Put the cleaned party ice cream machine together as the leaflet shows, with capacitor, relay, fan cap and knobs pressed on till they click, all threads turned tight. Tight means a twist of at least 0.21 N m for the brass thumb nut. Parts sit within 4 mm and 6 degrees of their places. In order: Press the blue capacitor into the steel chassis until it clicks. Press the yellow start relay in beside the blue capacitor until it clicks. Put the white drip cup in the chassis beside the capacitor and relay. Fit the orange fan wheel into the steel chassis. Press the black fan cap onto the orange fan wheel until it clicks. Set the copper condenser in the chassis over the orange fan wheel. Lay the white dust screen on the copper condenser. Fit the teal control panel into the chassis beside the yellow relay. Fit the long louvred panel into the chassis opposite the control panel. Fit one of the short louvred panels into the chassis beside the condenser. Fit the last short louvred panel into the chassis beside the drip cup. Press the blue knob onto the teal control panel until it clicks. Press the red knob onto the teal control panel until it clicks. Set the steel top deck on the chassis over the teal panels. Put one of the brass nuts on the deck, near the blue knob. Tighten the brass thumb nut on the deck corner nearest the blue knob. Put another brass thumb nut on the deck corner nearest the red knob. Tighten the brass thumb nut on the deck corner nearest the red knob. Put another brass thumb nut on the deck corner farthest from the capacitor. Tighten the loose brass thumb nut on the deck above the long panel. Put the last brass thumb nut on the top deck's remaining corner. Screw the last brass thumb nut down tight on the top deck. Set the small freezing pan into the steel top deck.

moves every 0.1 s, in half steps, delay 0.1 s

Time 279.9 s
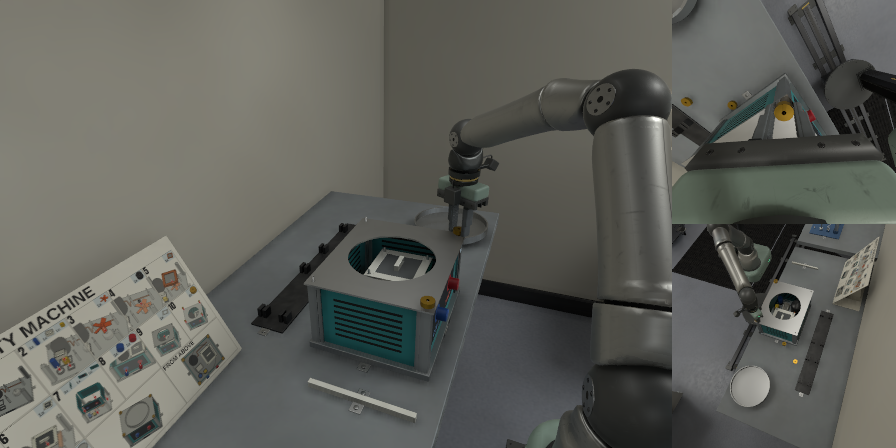C526 R568626480500600500539500408027e596536399

R500500500500608500500e475492495
R500500500500610500500
R500500500500602500500
R500500500500562500500
R500500500500522500500
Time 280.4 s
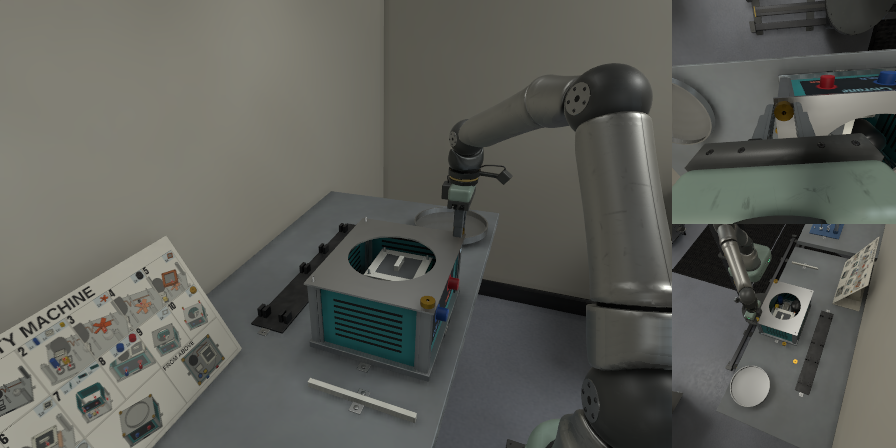C526 R568626480500600500453500412027e589534398

hold
hold
R500500500500452500510e517506502
R500500500500404500507
R500500500500390500500
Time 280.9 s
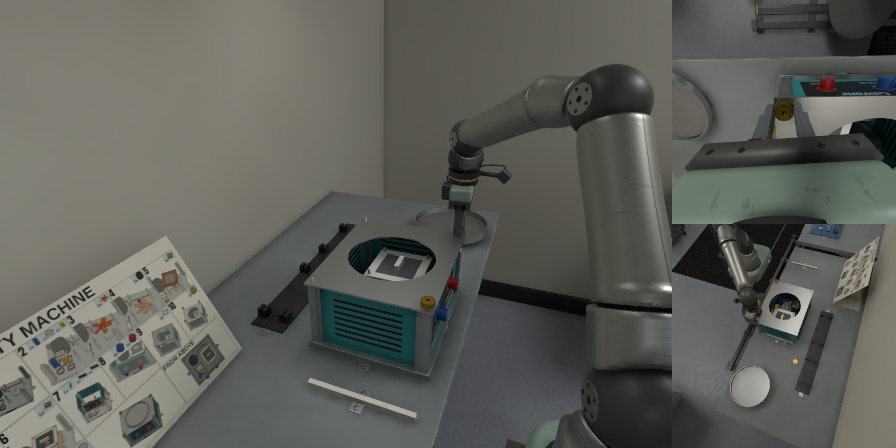C526 R568626480500600500485500401034e592535398

R500500500500390500500e531508506
R500500500500392500500
R500500500500392500500
R497500499500390500500e531512508
R500500500500390500500
